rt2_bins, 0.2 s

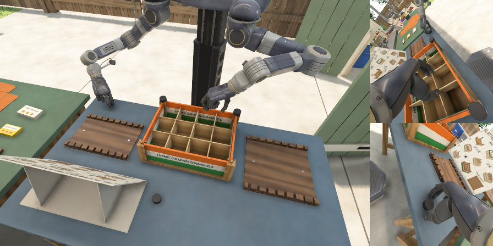R 400 -344 20, 1 1 -100, 50 87 1, 48, tips 15 15 124, 24 78 125, 6 78 125, -10 40 66, -21 39 60. L 327 231 177, 0 0 -100, -26 97 0, 47, tips 15 -16 124, 24 -78 125, 6 -78 125, -10 -40 66, -21 -39 59. Base. Camera 936 421 749, -60 -33 -73, -49 87 1

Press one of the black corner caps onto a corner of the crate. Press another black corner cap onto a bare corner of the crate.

0 128 128 127 128 128 128 154 128 133 128 128 124 128 128 124 128 128 128 128 128 128 128 128 128 128 128 128 128 130 128 128 128 128 128 128 128 128 128 128 128 128 128 128 128 128 128 128
